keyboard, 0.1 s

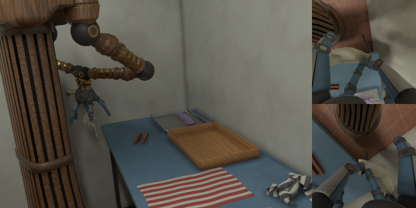R -459 575 1918, -1 100 0, -38 0 92, 0, tips 0 -9 181, 118 0 176, 0 10 180, -119 0 176. L -506 579 2104, 10 99 11, -76 0 65, 0, tips 0 8 179, 115 0 177, -1 -10 181, -129 0 171. Base. Camera 725, -2 26 97, 100 8 0

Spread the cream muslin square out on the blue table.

R> d2 f9 w1 L> d3 f9
